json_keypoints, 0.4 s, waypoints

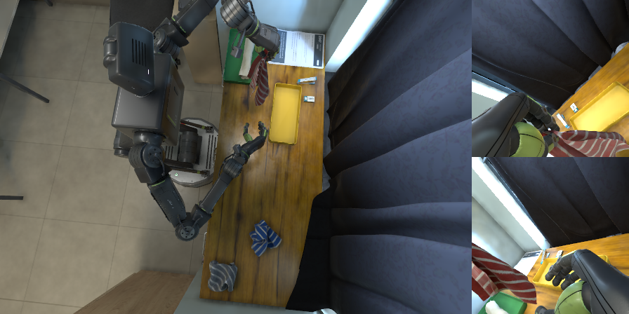R 416 -22 956, -15 93 -33, 99 15 -3, 39, tips 15 21 124, 21 74 125, 4 75 125, -13 75 122, -28 77 110. L 430 163 1171, 2 14 -99, -100 8 -1, 0, tips 17 -46 122, 22 -56 126, 4 -53 124, -13 -49 122, -27 -51 110. Base. Camera 367 -360 1922, -2 20 -98, 100 8 0
{"right": {"points": [433.8, -133.6, 995.4, 386.9, -25.9, 957.0, 445.2, -17.3, 955.1], "thumb": [15.2, 20.5, 124.1], "index": [21.3, 74.5, 124.9], "middle": [4.2, 74.6, 125.0], "ring": [-12.8, 75.2, 121.5], "little": [-27.6, 77.1, 109.6]}, "left": {"points": [427.9, 146.5, 1290.1, 420.2, 163.7, 1171.2, 440.1, 162.2, 1171.4], "thumb": [16.5, -45.7, 122.0], "index": [21.9, -56.5, 125.6], "middle": [4.0, -52.7, 124.3], "ring": [-12.8, -49.4, 121.7], "little": [-27.5, -50.8, 109.6]}, "base": [0.0, 0.0, 0.000]}

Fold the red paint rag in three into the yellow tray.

{"right": {"points": [426.8, -98.4, 1015.3, 388.1, 12.6, 980.2, 439.7, 17.2, 976.1], "thumb": [15.2, 24.6, 124.4], "index": [21.3, 71.9, 124.8], "middle": [4.2, 71.7, 125.1], "ring": [-12.8, 71.9, 121.5], "little": [-27.6, 74.0, 109.6]}, "left": {"points": [427.9, 146.6, 1290.2, 420.1, 163.8, 1171.2, 440.1, 162.3, 1171.4], "thumb": [17.0, -58.5, 116.0], "index": [20.3, -45.0, 120.9], "middle": [3.8, -49.3, 122.7], "ring": [-12.8, -50.2, 121.7], "little": [-27.4, -51.2, 109.6]}, "base": [0.1, 0.0, 0.000]}
